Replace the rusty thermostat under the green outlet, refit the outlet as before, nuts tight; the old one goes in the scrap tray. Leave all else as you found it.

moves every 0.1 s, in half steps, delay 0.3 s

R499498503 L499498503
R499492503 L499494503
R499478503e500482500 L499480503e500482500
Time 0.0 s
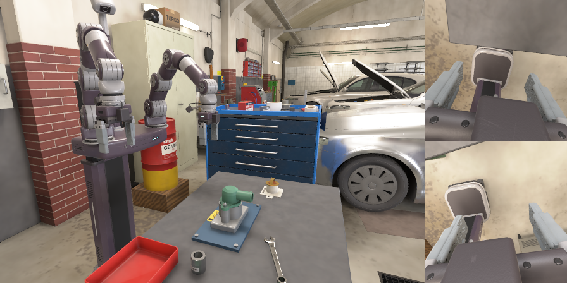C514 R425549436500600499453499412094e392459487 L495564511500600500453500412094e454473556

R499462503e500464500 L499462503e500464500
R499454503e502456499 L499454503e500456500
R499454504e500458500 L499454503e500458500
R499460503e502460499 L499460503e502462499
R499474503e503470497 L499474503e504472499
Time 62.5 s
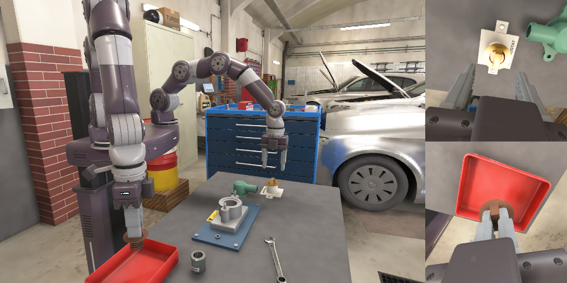C514 R456582372500600500508500400012e443460397 L558585481499600500409499541060e509483502

R499562503
R499556503
R498542501
R497526503
R497512503
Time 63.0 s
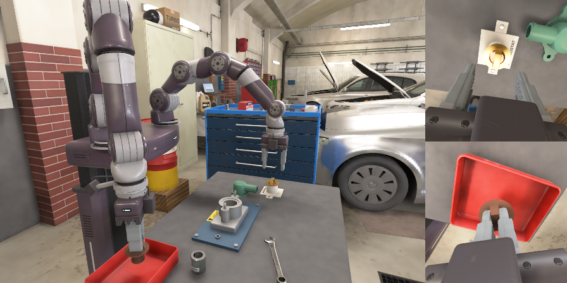C514 R456592372500600500508500400012e446468390 L558585481499600500409499541060e509483502

hold
R498500501500502500500
hold
hold
R498502501500500500520
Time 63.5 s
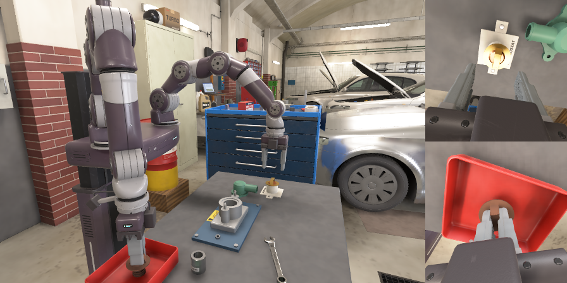C514 R455599372500600500508500400012e448474386 L558585481499600500409499541060e509483502

hold
hold
hold
R499482503 L498508501499500498470
R499454503 L496526499
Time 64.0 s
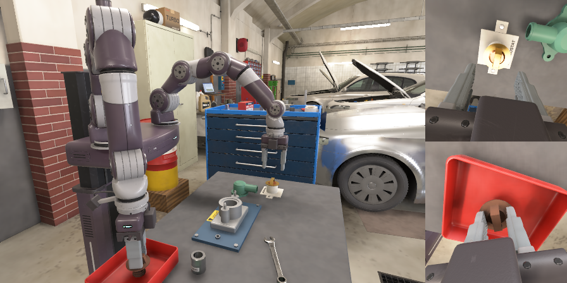C514 R455599372500600500507500400032e448474386 L558585481499600500409499541060e509483502

R499432503 L494542500
R499422503 L496550499501502497500
R499438503 L497546499
R499470503 L500534500
L498522501
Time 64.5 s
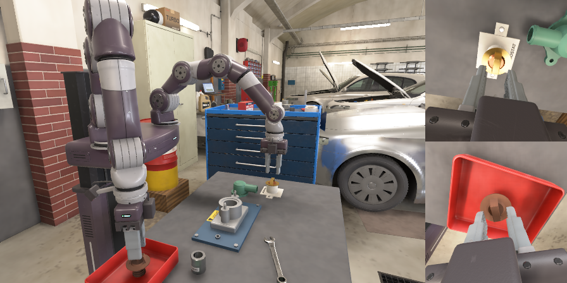C514 R455591371500600500507500400032e446468391 L557591480500600500409500541030e510486501

hold
hold
hold
L499498503500500500470
hold
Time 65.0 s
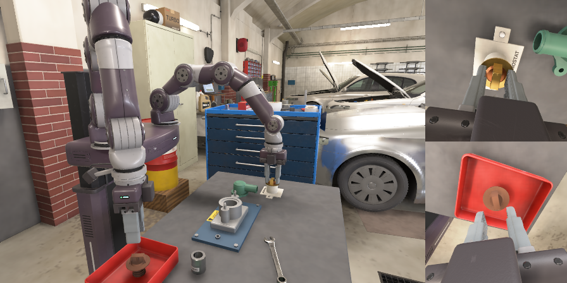C514 R456583372500600500507500400032e443462395 L557599480500600500409500542030e512492499

hold
L499498503
hold
hold
hold
hold
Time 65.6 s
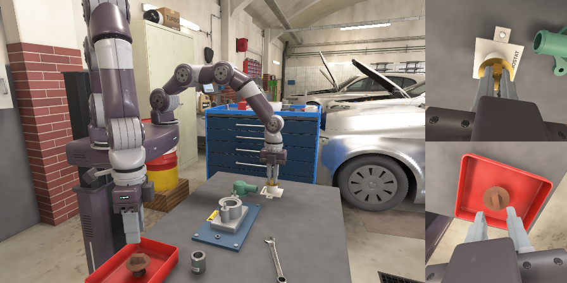C514 R455583372500600500507500400032e443462395 L557599480500600500409500542011e512492499

L499498503
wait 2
L499478503
L496456501
L485438488
L472430470
L453436445
L434448424
L426460414499502503500
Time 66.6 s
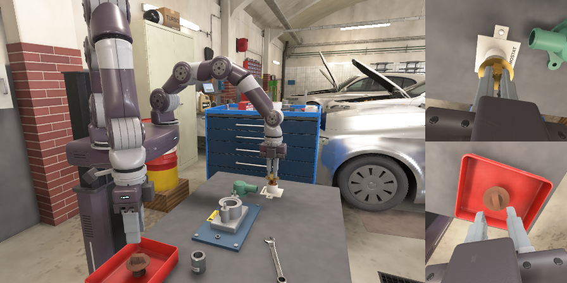C514 R456583372500600500507500400032e443462395 L556591479501600500409501542012e509486500

L423466411
L423470411
L423474409
L422480407
L423486409
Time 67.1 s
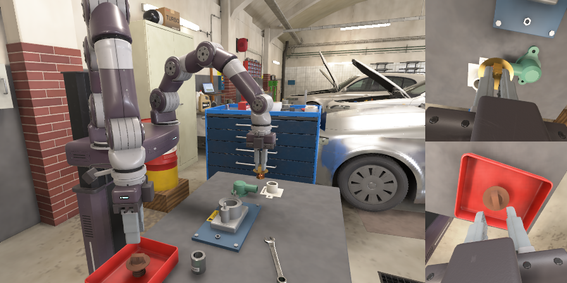C514 R455583372500600500507500400032e443462395 L539578459501600500410501543011e496475491

L426500414
L434518422498502501500
L453542445
L475560471
L490562489
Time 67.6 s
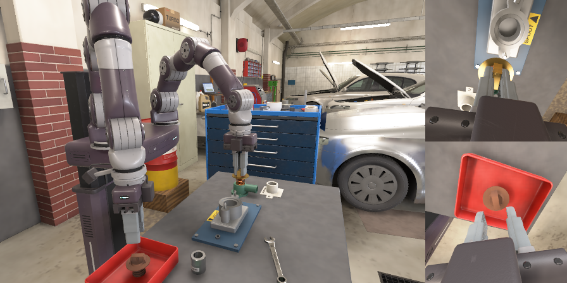C514 R455583372500600500507500400032e443462395 L519574435501600501410500543011e484474478

L496552499
L497528503
L499508503
hold
hold
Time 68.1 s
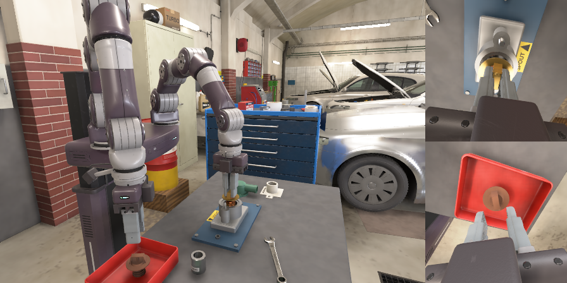C514 R456583372500600500507500400032e443462395 L512588427500600500410500544011e483484471

L498502501
L498506501
L498506501
L498506501
L499506503
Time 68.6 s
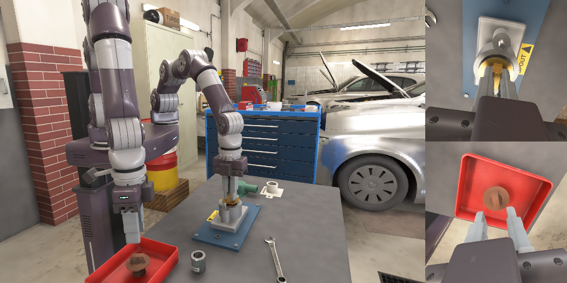C514 R455583372500600500507500400032e443462395 L512590427500600500410500544011e484485470

L499504503
L499502503
hold
hold
L497502503500500500519
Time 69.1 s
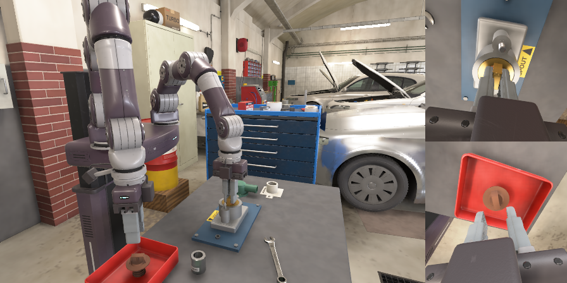C514 R455583372500600500507500400032e443462395 L512592427500600500410500544011e484486470

hold
hold
hold
L499486504
L502468510500496500500
L505458530500484500540
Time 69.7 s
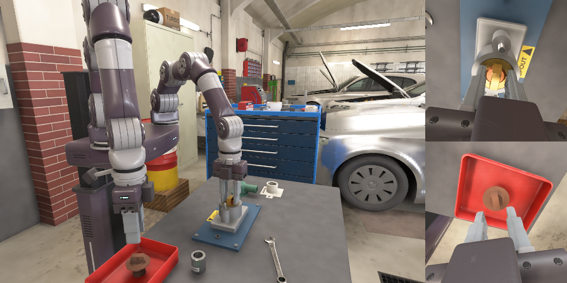C514 R455584372500600500507500400032e443462395 L512592427500600500410500544030e484487469

L510460558500462500540
L515472577500442500520
L516486586500430500500
L516498586500422500500
L516504581500420500500
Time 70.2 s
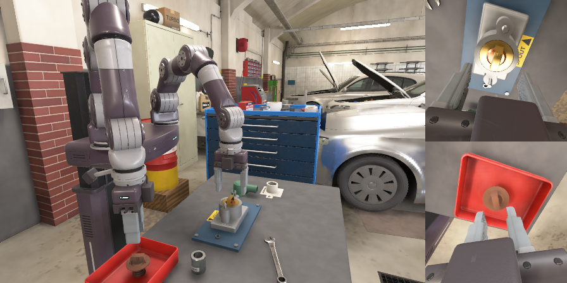C514 R455584372500600500507500400032e443462395 L513585433500600500405500530070e484479475

L516508579501420502500
L515512577501420502500
L514518580502420499500
L515526584502422499500
L515528582500432500500
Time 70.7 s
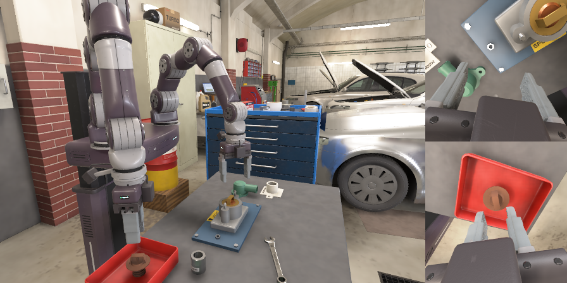C514 R455583372500600500507500400032e443462395 L518584455500600499408500460080e487472486

L514528574500446500500
L510520552502466499500
L502508525502486499500
L498500507
hold
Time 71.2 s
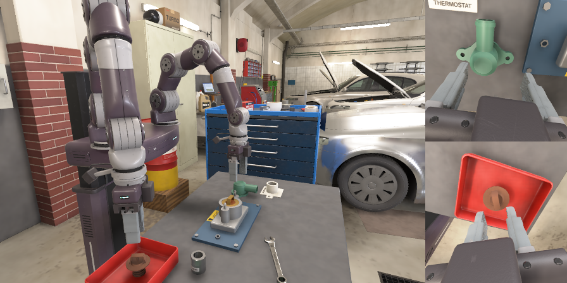C514 R456583372500600500507500400032e443462395 L524592477500600499457499410080e495474497

hold
L503526503500502500486
L504552505
L504554505500502500500
L501544502
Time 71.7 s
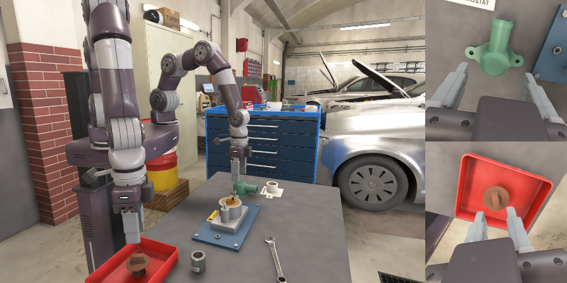C514 R455583372500600500507500400032e443462395 L524593479500600500459500409080e495474497

L497524503
L497506503
hold
L499498503499500498460
L501498502500500500460
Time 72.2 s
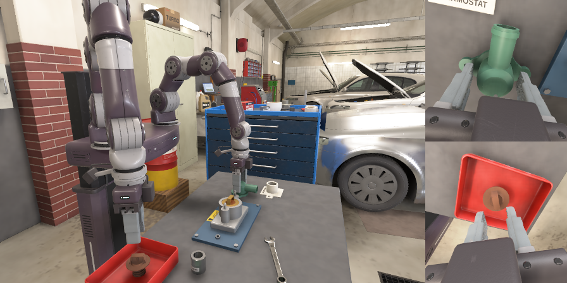C514 R456583372500600500507500400032e443462395 L525605479500600501458500409066e500483495

L500498500498500501460
L498498501498500501490
L497498503500500500490
L499500503500500500490
hold
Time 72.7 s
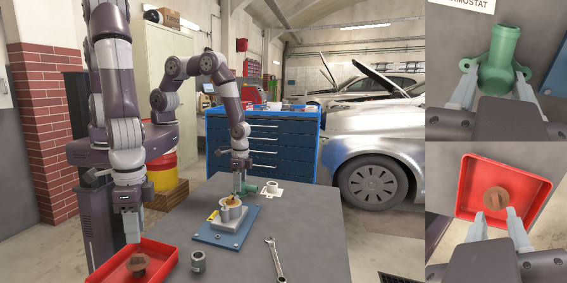C514 R455583372500600500507500400032e443462395 L525605479500600500458500409051e500483495

hold
hold
hold
hold
L496476495
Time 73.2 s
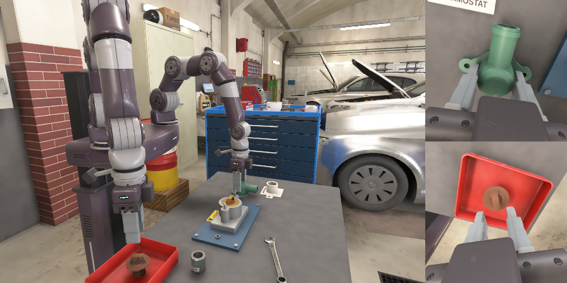C514 R455583372500600500507500400032e443462395 L525605479500600500458500409051e500483495

L495450485
L488428462
L481418437
L480420416
L478432404
L477452396
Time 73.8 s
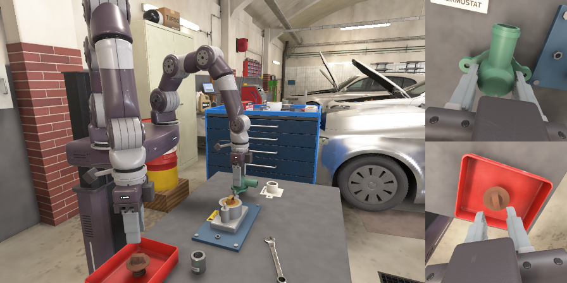C514 R456583372500600500507500400032e443462395 L524596475500600500458500409051e495477494

L475470390
L474484386
L473492389
L476496409
L481496430
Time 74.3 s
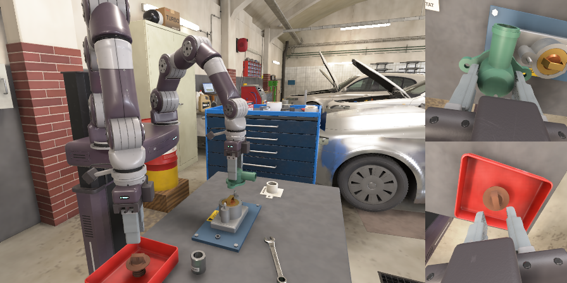C514 R455583372500600500507500400032e443462395 L517580449500600501458501409051e485472484

L491498463
hold
hold
L499496503
hold
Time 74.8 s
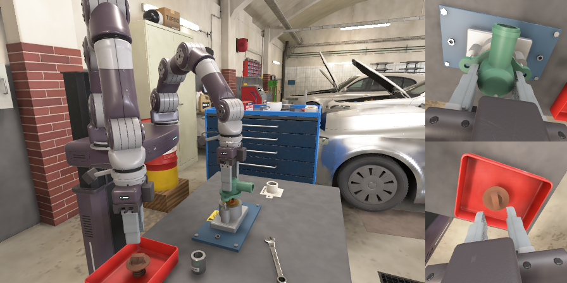C514 R455584371500600500507500400032e443462395 L512580427500600501458501409051e482479473

L496502501
L497508503
L497510503
L499510503
L499510503
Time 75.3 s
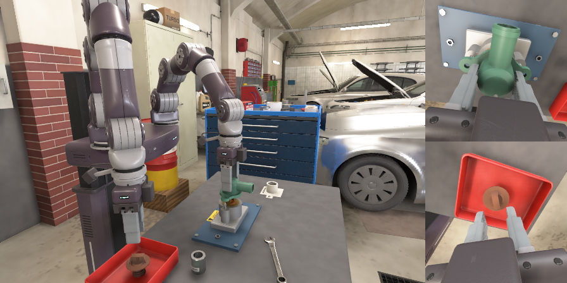C514 R455583372500600500507500400032e443462395 L512580427500600500458500409051e482479473

L499510503
L499510503
L499510503
L499510503
L499508503
